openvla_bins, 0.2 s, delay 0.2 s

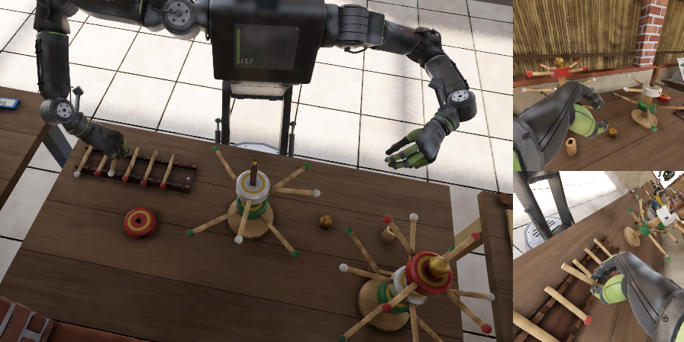R -432 -55 1169, -10 54 84, 99 7 8, 7, tips 15 36 124, 24 58 126, 6 58 125, -10 41 56, -22 41 51. L 351 -38 996, -76 42 49, 21 -56 80, 30, tips 15 -24 125, 24 -69 126, 6 -69 125, -10 -40 66, -21 -39 60. Base. Camera 1073, 5 -52 -85

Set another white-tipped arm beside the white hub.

156 126 113 125 103 89 0 128 128 128 128 128 128 128 128 128 128 128 128 128 128 128 128 128 128 128 128 128 80 128 128 128 128 128 128 128 128 128 128 128 128 128 128 128 128 128 128
